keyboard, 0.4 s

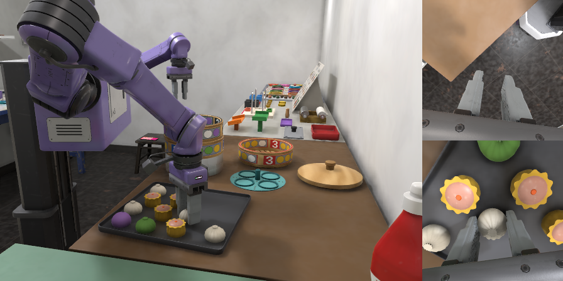R -52 387 744, 0 100 0, -55 1 83, 40. L -128 212 1442, 0 100 0, -92 0 -40, 29. Base. Camera 1303, 0 27 96, 100 0 0

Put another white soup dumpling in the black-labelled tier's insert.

R> d2 r73 w19 x3
